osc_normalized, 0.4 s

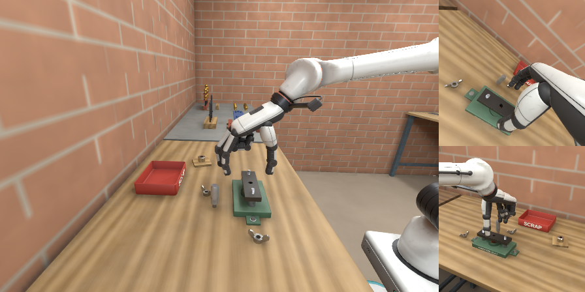R 600 -6 954, 2 0 -100, 98 18 2, 102, tips 21 0 177, 33 122 178, 9 125 178, -14 57 93, -31 56 84. Base. Camera 592 552 1223, 15 -93 -35, -99 -16 2

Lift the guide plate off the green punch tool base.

[-0.074, -0.006, 0.010, 0.008, 0.001, -0.058, -0.04, 0.000, 0.098, 0.001, 0.000, -0.054, 0.000, 0.000, -0.090, 0.000, 0.000, 0.000, 0.000, 0.000, 0.000, 0.000, 0.000, 0.000, 0.000]
